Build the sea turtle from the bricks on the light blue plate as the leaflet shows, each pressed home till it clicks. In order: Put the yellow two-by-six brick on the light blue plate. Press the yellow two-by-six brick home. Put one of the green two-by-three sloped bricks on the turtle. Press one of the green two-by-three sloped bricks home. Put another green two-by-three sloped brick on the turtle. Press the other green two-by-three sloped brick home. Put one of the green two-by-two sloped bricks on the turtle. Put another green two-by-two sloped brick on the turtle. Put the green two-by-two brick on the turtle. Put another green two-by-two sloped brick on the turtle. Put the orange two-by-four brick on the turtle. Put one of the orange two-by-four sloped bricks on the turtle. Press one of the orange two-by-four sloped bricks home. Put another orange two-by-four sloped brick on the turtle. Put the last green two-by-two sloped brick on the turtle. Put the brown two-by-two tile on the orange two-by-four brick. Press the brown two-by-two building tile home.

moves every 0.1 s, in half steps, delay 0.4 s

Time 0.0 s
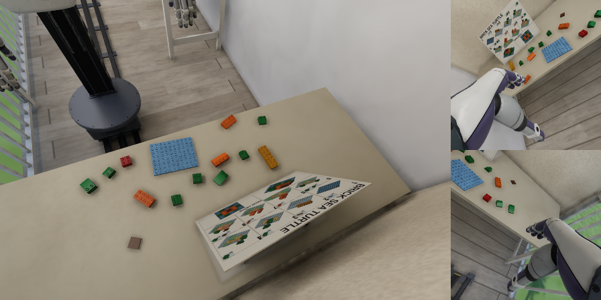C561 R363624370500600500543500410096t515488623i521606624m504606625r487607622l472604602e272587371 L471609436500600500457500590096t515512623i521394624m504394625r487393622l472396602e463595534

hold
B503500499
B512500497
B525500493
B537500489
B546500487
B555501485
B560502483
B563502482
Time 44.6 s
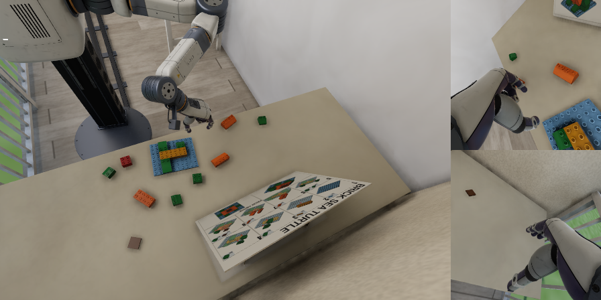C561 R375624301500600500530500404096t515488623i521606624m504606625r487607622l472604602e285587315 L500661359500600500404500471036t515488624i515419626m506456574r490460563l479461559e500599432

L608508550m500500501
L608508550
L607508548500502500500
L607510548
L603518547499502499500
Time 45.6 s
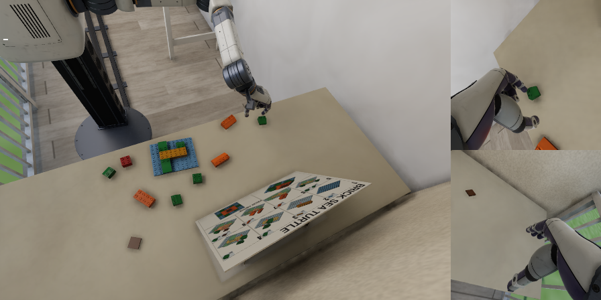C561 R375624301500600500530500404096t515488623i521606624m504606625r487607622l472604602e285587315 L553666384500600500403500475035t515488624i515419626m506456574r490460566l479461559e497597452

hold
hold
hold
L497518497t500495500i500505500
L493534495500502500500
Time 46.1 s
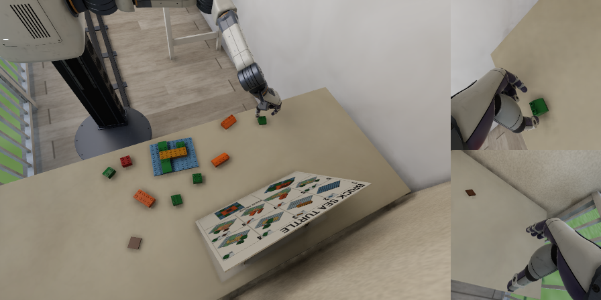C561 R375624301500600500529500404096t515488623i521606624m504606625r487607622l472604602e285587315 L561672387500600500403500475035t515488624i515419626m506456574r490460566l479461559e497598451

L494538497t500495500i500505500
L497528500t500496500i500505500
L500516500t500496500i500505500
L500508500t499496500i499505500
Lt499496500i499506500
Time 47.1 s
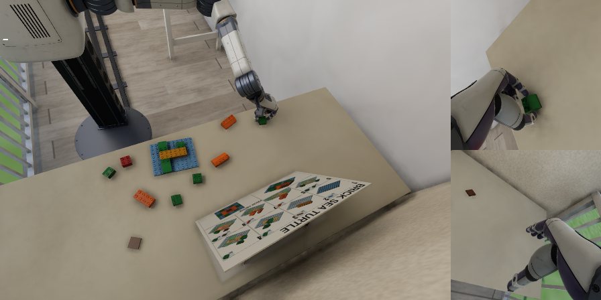C561 R375624301500600500530500404096t515488623i521606624m504606625r487607622l472604602e285587315 L560679387500600500403500476020t515478624i515431626m506456574r490460566l479461559e498599449

Lt502481495i503518494r500500497l501500497
Lt502479494i503518494m500500497
Lt502480495m500500497r500500497l501499497
Lm500500497r500500497
Lm500500497l500500498
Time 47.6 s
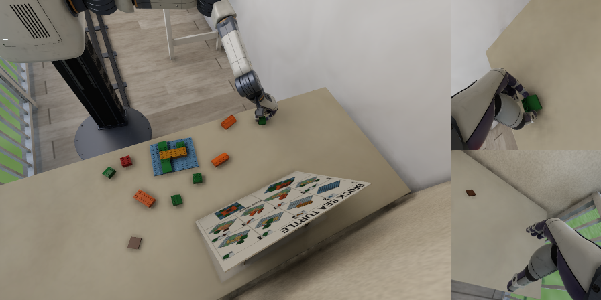C561 R375624301500600500530500404096t515488623i521606624m504606625r487607622l472604602e285587315 L560679387500600500403500476017t515477624i515435625m506456573r490460565l479461558e498599449

L496484498m500500497r500500497l500500498
L490454493
L472434482500498500500m500500497r500499497l500499498
L449432465
L426446449500498500500m500500497r500499498l500499498
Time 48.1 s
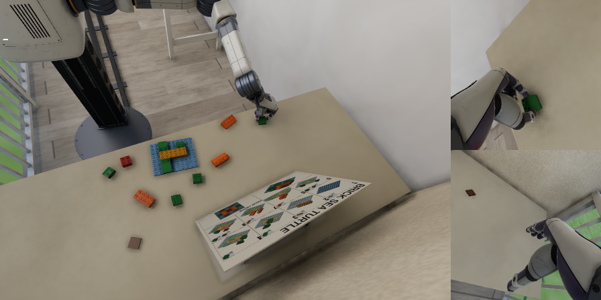C561 R375624301500600500529500404096t515488623i521606624m504606625r487607622l472604602e285587315 L560679387500600500403500476016t515476624i515435625m506456568r490460561l479460555e498599449

L413464438500498500500
L406480434
L406488434501498501500m500499499r500499499l500499499
L404490434
L404492434501498501500
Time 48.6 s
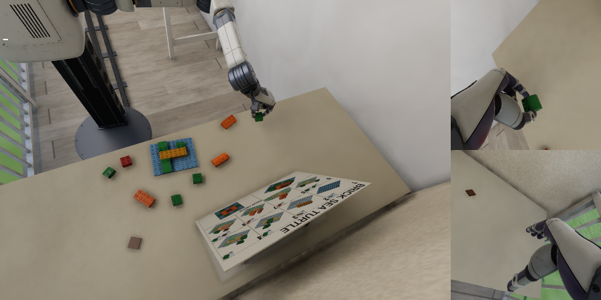C561 R375624301500600500529500404096t515488623i521606624m504606625r487607622l472604602e285587315 L549665379500600500403500475016t515476624i515435625m506456564r490459557l478459552e498597449

L404492434500498500500r499498499e507510434
L405492432e504508428
L405490432500498500500e502508425
L405492435e498508418
L405492435501498501500e493512416
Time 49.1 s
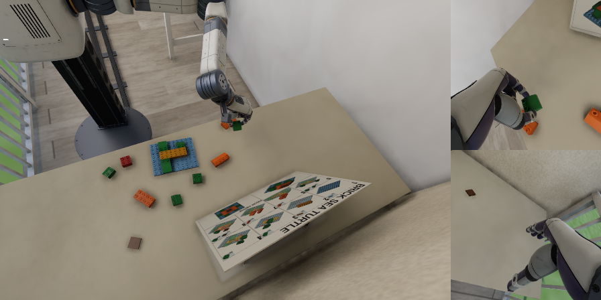C561 R375624301500600500529500404096t515488623i521606624m504606625r487607622l472604602e285587315 L525662363500600500404500473016t515476624i515435625m506455563r490458556l478458551e500600437

L404494434e488514410
L406506434501498501500e481520406
L409522437e477524410
L427544450499498501500e476526427
L452566468499498501500e478530447
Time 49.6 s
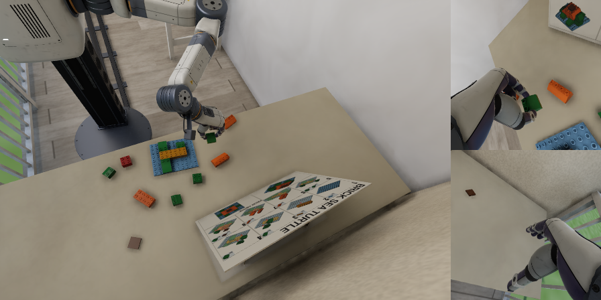C561 R375624301500600500530500404096t515488623i521606624m504606625r487607622l472604602e285587315 L502659346501600500404501472016t515476624i515435625m506455563r490457555l478458550e499603416

L478570485
L492556494
L499534499500500500500
hold
L500504500
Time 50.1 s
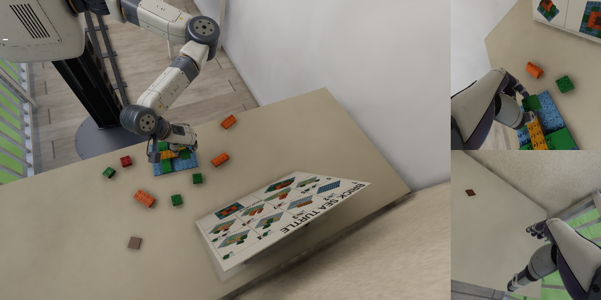C561 R375624301500600500529500404096t515488623i521606624m504606625r487607622l472604602e285587315 L484669334500600500405500470016t515476624i515435625m506455563r490457555l478458550e494609400

hold
hold
L498502504
L497506508
L498508507
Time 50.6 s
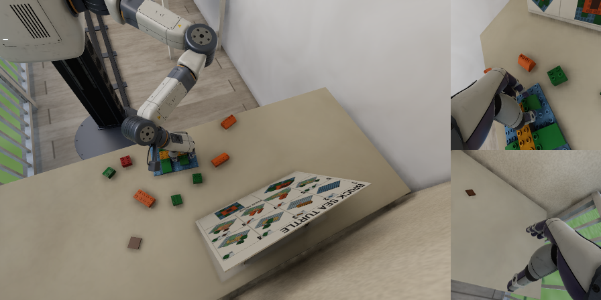C561 R375624301500600500530500404096t515488623i521606624m504606625r487607622l472604602e285587315 L483675334500600500405500470016t515476624i515435625m506455563r490457555l478458550e493611400

L500508503
L500508500
L500508500
L500510500
L500512500
L500516500
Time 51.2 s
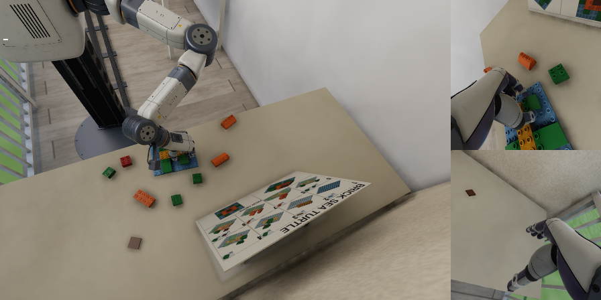C561 R375624301500600500529500404096t515488623i521606624m504606625r487607622l472604602e285587315 L483677335500600500405500470016t515476624i515435625m506455563r490457555l478458550e493612400

L500518500
hold
hold
L500506500t501486496i502514496
L500500500t500495499i500505499
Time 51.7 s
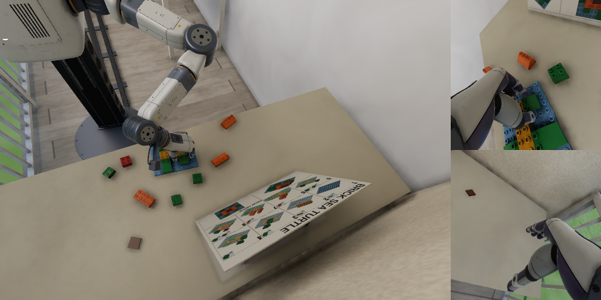C561 R375624301500600500529500404096t515488623i521606624m504606625r487607622l472604602e285587315 L483678335500600500405500470016t515476624i515435625m506455563r490457555l478458550e493613400

L500498500t500501500i500499500
L500494500t500503500i500497500
L500470500500502500500t500505500i500495500
L505442493500504500500t500513500i500485500m500501505r500502504l501502504
L520434471500508500500t500509500i500487500m500500506l500501503e502468490
L539446448500510500500m500500506r500502507l501502506e497470479
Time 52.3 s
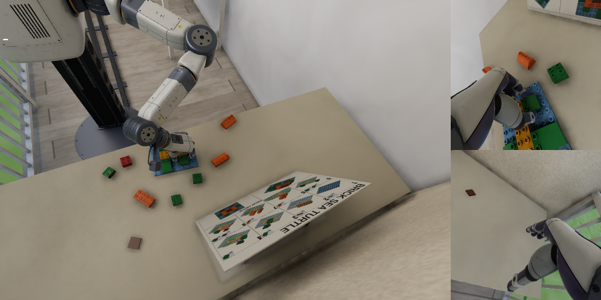C561 R375624301500600500529500404096t515488623i521606624m504606625r487607622l472604602e285587315 L483678335500600500405500470019t515477624i515433625m506455563r490457555l478458550e493612400

L552482430500510500500m500500506l500501503e489486467
L555516424500510500500m500501505r500500502l500500502e482504460
L546534438500510500500r500500502l500500502e483512467
L531534457499508499500m500501502r500500502e487512477
L516522479
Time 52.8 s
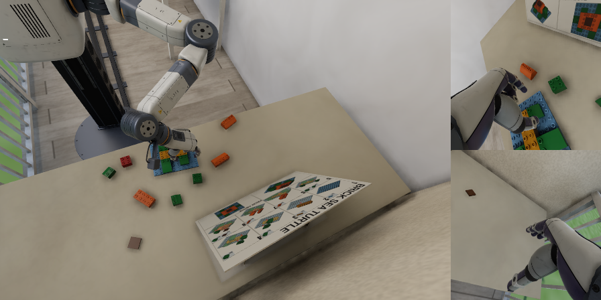C561 R375624301500600500529500404096t515488623i521606624m504606625r487607622l472604602e285587315 L488666328500600500403500475036t515488624i515419625m506455569r490459561l478460555e493607397

Lr500500502l501500502
hold
hold
Lr500501501
L499510501t500495500i500505500
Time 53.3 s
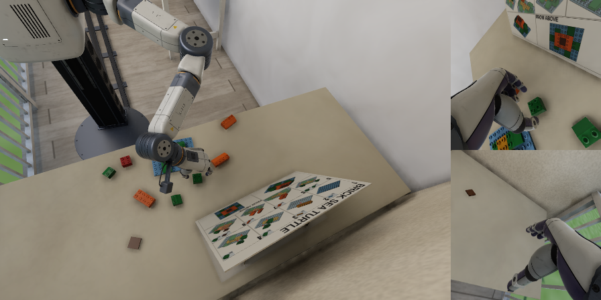C561 R375624301500600500530500404096t515488623i521606624m504606625r487607622l472604602e285587315 L497672317500600500402500481036t515488624i515419625m506457574r490459564l478460558e490609392

L497528506
L495538507t500495500i500505500
L497532506t500496500i500505500
L499520501t500496500i500505500
L500510500i500504500
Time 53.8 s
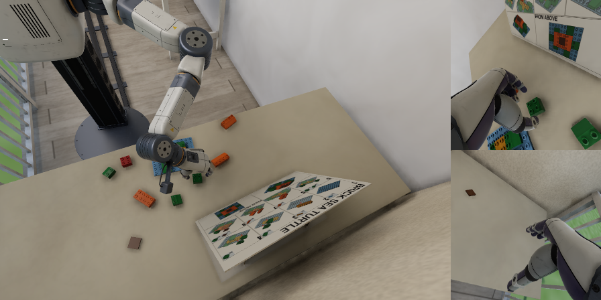C561 R375624301500600500530500404096t515488623i521606624m504606625r487607622l472604602e285587315 L496674317500600500402500481031t515485624i515422625m506457574r490460566l479460559e490610392

L500506500t500496500i500504500
Li500504500
Lt500496500i500504500
Lt500496500i500504500
Lt500496500i500504500
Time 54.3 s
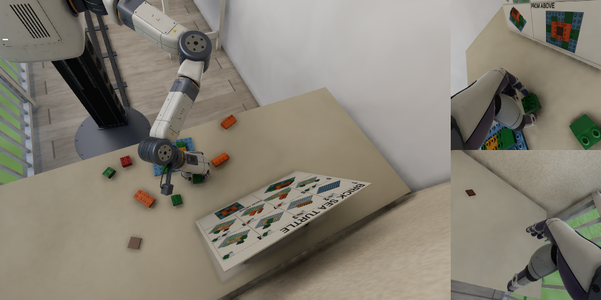C561 R375624301500600500529500404096t515488623i521606624m504606625r487607622l472604602e285587315 L496679318500600500402500481022t515480624i515428625m506457574r490460566l479460559e489612392

Lt500501500i500502500
Lt500494499i501506498m500500499r500500499
Lt501487497i502513496m500500497r500500497l500500497
Lt502480495i503518495
Lm500500497r500500497l501500497
Li502517495m500500497r500500497l501499498
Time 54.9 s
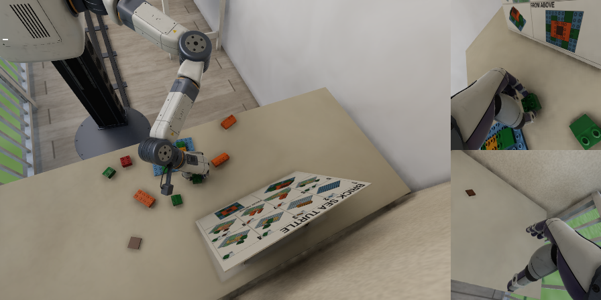C561 R375624301500600500529500404096t515488623i521606624m504606625r487607622l472604602e285587315 L496679318500600500402500481018t515477624i515432626m506457574r490460566l479460559e489612392

L500496500500504500500m500500497l501499498
L496474501500516500500m500500497r500500497l500500498
L490450504500532500500m500500497r500500497l500500498
L475434512500546500500
L461436517500554500500m500500497r500499497l500499498e526460549
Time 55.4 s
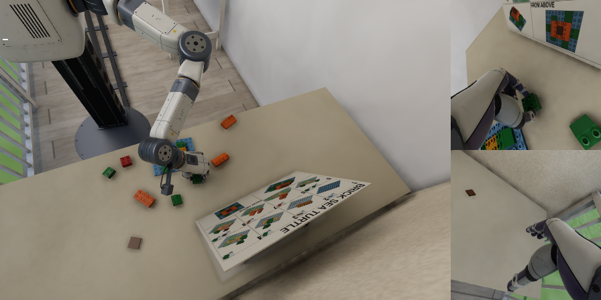C561 R375624301500600500530500404096t515488623i521606624m504606625r487607622l472604602e285587315 L496679318500600500402500481015t515475624i516434625m507457570r490460562l479460556e489612392

L445446523500558500500
L437458526501560501500
L431468528501560501500m500499498r500499499l500499499
L427474530500560500500
L425478531500560500500
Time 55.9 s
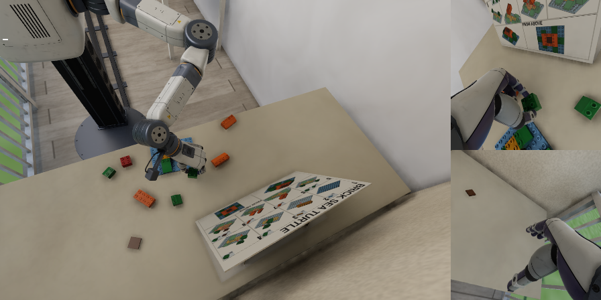C561 R375624301500600500530500404096t515488623i521606624m504606625r487607622l472604602e285587315 L490666320501600500401501515015t515475624i516434625m507456565r490460558l478459553e495605402

L425484531501560501500m500499499r500499499l500500499
L425492531500558503500
L428504531500560503500
L437526529501560501500
L450548522500556500500e504506531
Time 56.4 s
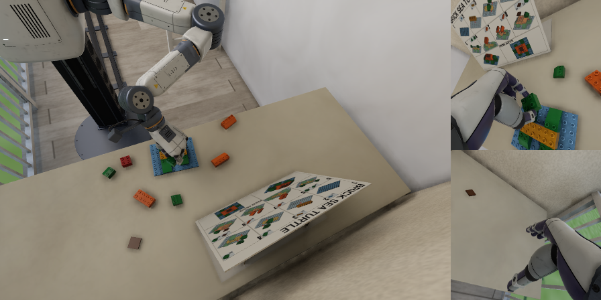C561 R375624301500600500530500404096t515488623i521606624m504606625r487607622l472604602e285587315 L473659327501600500421501562015t515475624i516434625m507455563r490459557l478458551e498602414

L470564512499542501500e502506520
L488568505500526503500e501512513
L499558501501512501500
L500542500500504500500
L500522500
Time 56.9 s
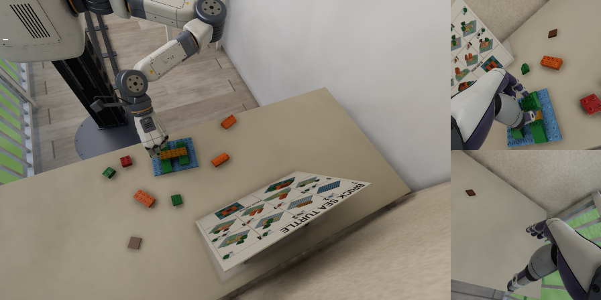C561 R375624301500600500530500404096t515488623i521606624m504606625r487607622l472604602e285587315 L457665334501600500460500592016t515475624i516434625m507455562r490458556l478458551e499603421

hold
hold
hold
L507502502500502500500
L511504503
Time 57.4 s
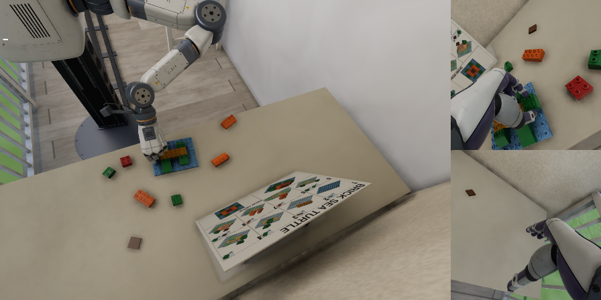C561 R375624301500600500529500404096t515488623i521606624m504606625r487607622l472604602e285587315 L456675334500600500468500595016t515475624i516434625m507455562r490458556l478458551e499606421

L508506503500502500500
L501508501
L500508500
L499508499
L500508500
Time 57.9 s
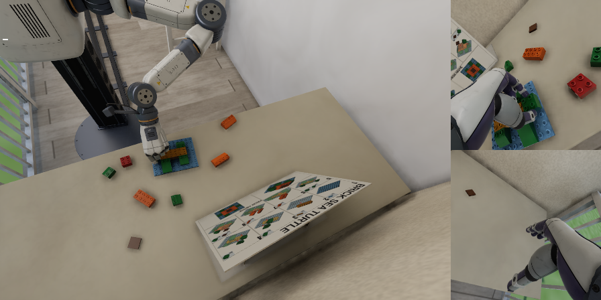C561 R375624301500600500530500404096t515488623i521606624m504606625r487607622l472604602e285587315 L458676335500600500469500595016t515475624i516434625m507455562r490458556l478458551e499606423

L500512500
L500516500
L500518500
hold
hold
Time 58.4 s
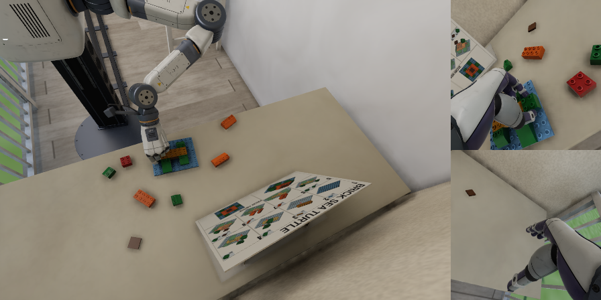C561 R375624301500600500530500404096t515488623i521606624m504606625r487607622l472604602e285587315 L458677335500600500469501595016t515475624i516434625m507455562r490458556l478458551e499606423

L500506500t502486497i502513497r500499500
L500500500t501495499i501504499
L500498500t500501500i500499500r500501500
L500494500t500503500i500497500r500501500
L500470500t500505500i500495500
L505442493t500513500i500486500m500501505r500501504l501502504
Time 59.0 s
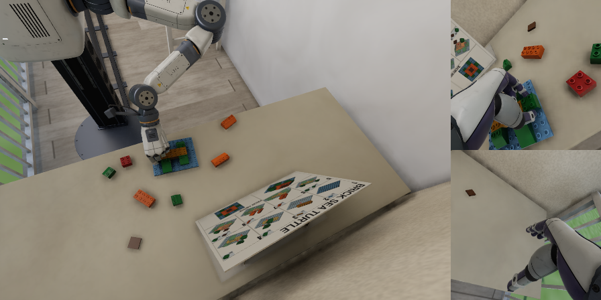C561 R375624301500600500530500404096t515488623i521606624m504606625r487607622l472604602e285587315 L458678335500600500469501595016t515475624i516434625m507455562r490458556l478458551e499606422

L518432467500498500500t500510500m500502507l500501503
L536442439t500506500m500501508r500501507l501502506e498476469
L550464416500496500500m500500506l500501503
L556484407500496500500m500500505r500500504l500500502
L558500403500496500500l500500502
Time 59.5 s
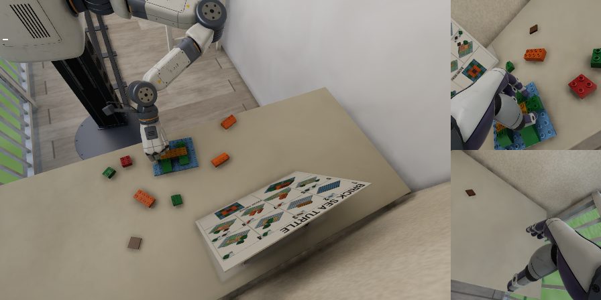C561 R375624301500600500529500404096t515488623i521606624m504606625r487607622l472604602e285587315 L458670334500600500469500595030t515485624i516424625m507456565r490459558l478459553e499604423

L558506403500496500500r500500502
L556516407
L552524414499496499500l500500502
L538534438e482512451
L523538463e487510468
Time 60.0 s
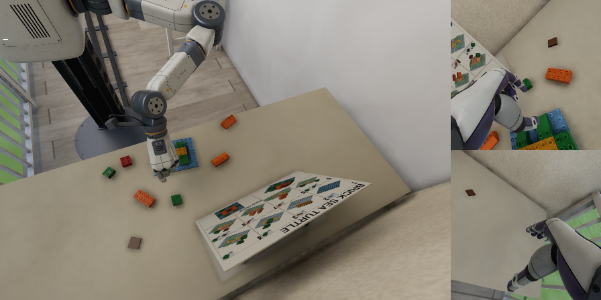C561 R375624301500600500529500404096t515488623i521606624m504606625r487607622l472604602e285587315 L471664313500600500466500594036t515488624i516418625m507457574r491460564l478460557e497603409

L511526485497498500500l501500500
L503512497
hold
L500500500500500500500
hold
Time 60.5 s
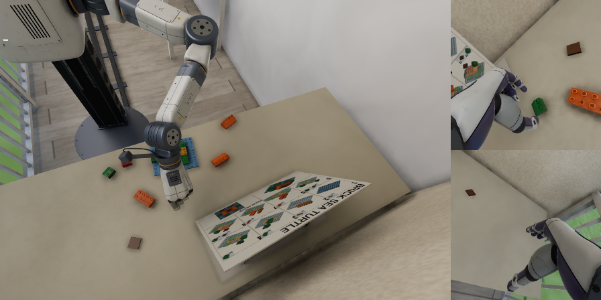C561 R375624301500600500529500404096t515488623i521606624m504606625r487607622l472604602e285587315 L481671297500600501464500593036t515488624i516418625m507457574r490460566l478461560e493605398

hold
L497518506t500495500i499505500
L495534510
L498538510t500495500i500505500
L498528504t500496500i500505500
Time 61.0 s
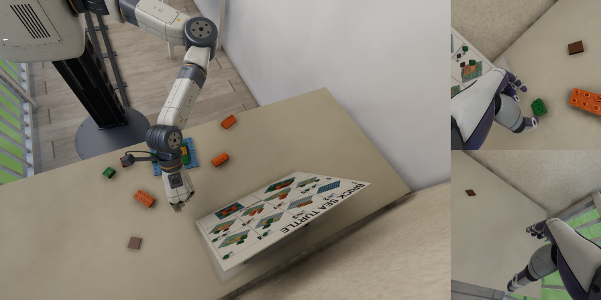C561 R375624301500600500530500404096t515488623i521606624m504606625r487607622l472604602e285587315 L481672297500600500464500593036t515488624i516418625m507457574r491460566l479461559e493606398

L500516500t500496500i500505500
L500510500i500505500
Lt500496500i500505500
Lt500496500i500505500
Lt500496500i500505500
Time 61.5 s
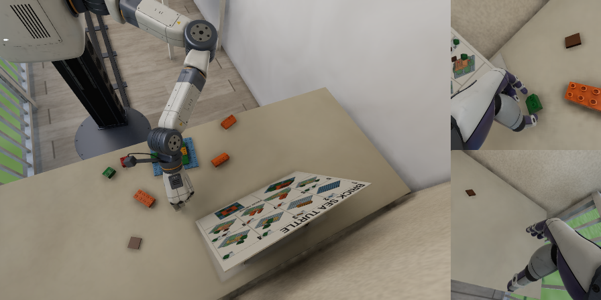C561 R375624301500600500530500404096t515488623i521606624m504606625r487607622l472604602e285587315 L480678298500600500464500593026t515482624i515425625m507457574r491460566l479461559e493609399

Lt500496500i500505500
Lt500496500i500505500
Lt500494499i501506499
Lt501487497i502513496m500500497r500500497l500500498
Lt501481495i503519494
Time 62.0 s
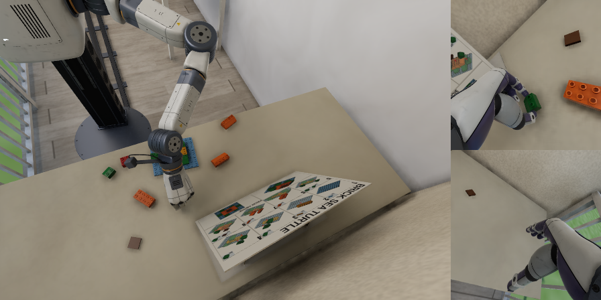C561 R375624301500600500529500404096t515488623i521606624m504606625r487607622l472604602e285587315 L480679298500600500464500593017t515477624i515432626m507457574r491460566l479461559e493609399

Li503518494m500500497l500500497
Lt502480494i503519494m500500497r500500497
Lm500500497l501499498
L500484503m500500497r499500497l501499498
L501458507
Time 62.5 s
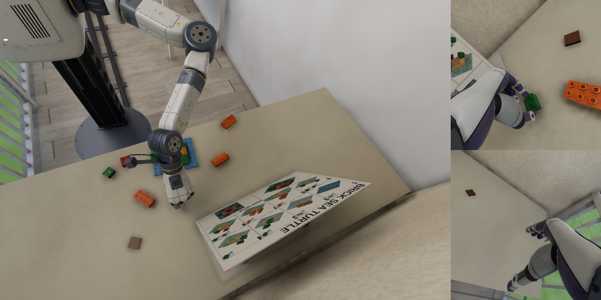C561 R375624301500600500530500404096t515488623i521606624m504606625r487607622l472604602e285587315 L480679298500600500464500593015t515475624i515434625m507456571r491460563l479460557e493609399

L505436523500502500500m500500497r500500497l500500498
L509428549
L515434573500504500500m500500497r500499498l500500498
L516448588e525470592
L519462597500504500500e520472598
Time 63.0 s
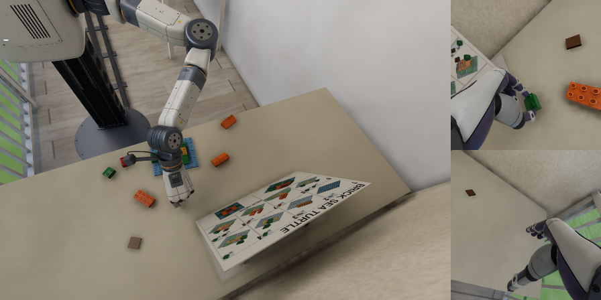C561 R375624301500600500530500404096t515488623i521606624m504606625r487607622l472604602e285587315 L481672300500600500464500593015t515475624i516434625m507456567r490460559l479460554e494606401

L520472601m500499498r500499499l500499499
L520480601501504501500
L520486604
L520508598503504500500r499499499l500499499
L518536587
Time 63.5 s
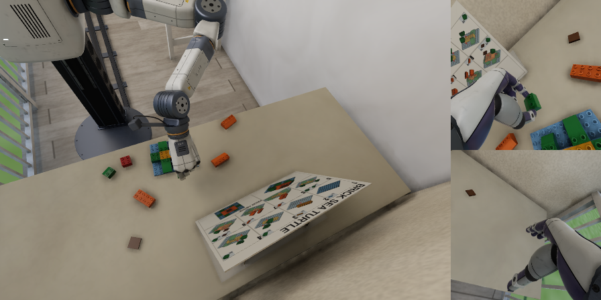C561 R375624301500600500530500404096t515488623i521606624m504606625r487607622l472604602e285587315 L485660321501600499466501594015t515475624i516434625m507456564r490459557l479459552e500600424

L512560563501504501500
L506572533
L501566510
L501552501
L500530500
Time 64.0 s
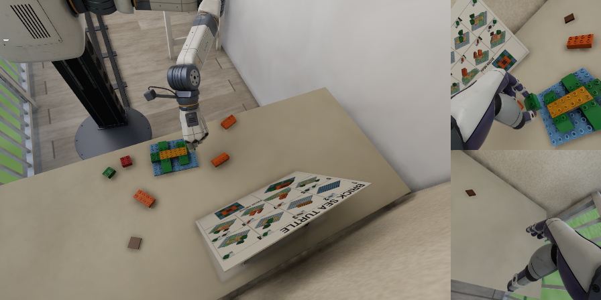C561 R375624301500600500530500404096t515488623i521606624m504606625r487607622l472604602e285587315 L489664343500600500469500595015t515475624i516434625m507455562r490458556l478458551e498598446

L500514500
hold
L500500500
hold
hold
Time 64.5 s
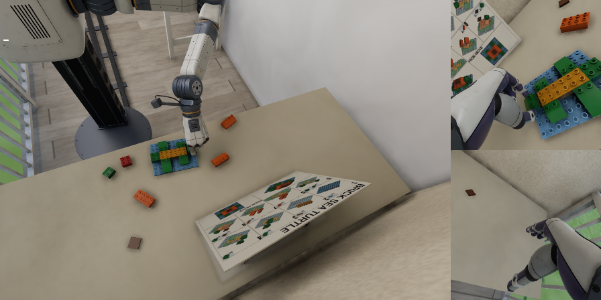C561 R375624301500600500529500404096t515488623i521606624m504606625r487607622l472604602e285587315 L489675345500600500470500595015t515475624i516434625m507455562r490458556l478458551e499600445

L496502498
L492506497500498500500
L492508497
L497508500
L500508500
L500508500
L500508500
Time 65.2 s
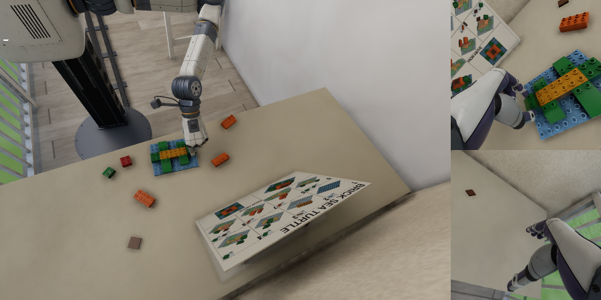C561 R375624301500600500530500404096t515488623i521606624m504606625r487607622l472604602e285587315 L488676344500600500469500595015t515475624i516434625m507455562r490458556l478458551e499600444

L500512500
L500514500
L500518500
hold
Lt503481495r500499500
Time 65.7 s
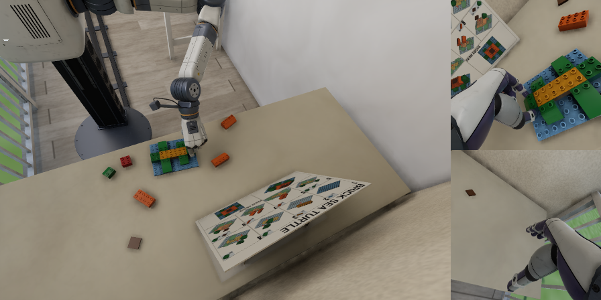C561 R375624301500600500530500404096t515488623i521606624m504606625r487607622l472604602e285587315 L488677344500600500469500595015t515475624i516434625m507455562r490458556l478458551e499600443

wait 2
L501506501t502490498i501510498
L501500501t499500500i500500501r500501500
L500498500t500502500i500498500
L500494500t500504500i500496500
L500468500500502500500t500510500i500489499m500501503r500501502l500501501
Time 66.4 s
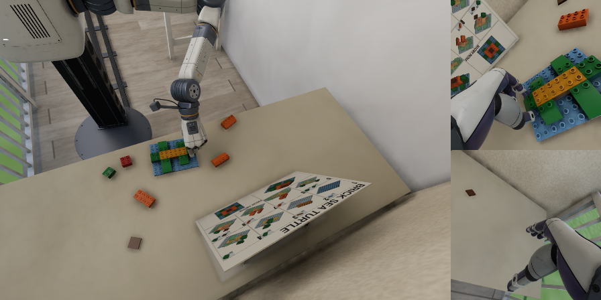C561 R375624301500600500530500404096t515488623i521606624m504606625r487607622l472604602e285587315 L488678344500600500469500595015t515475624i515434625m507455562r490457556l478458551e499600443

L496440493500506500500t500513500i500486500m500501507r500503503l501503503
L479432468500520500500t500508500i500490500m500501509r500501506l501502506
L456444440500534500500l500500504
L440466417500542500500m499500505r500500503l500500503e509502421
L434486408500542500500r500500502l500500502e505502403
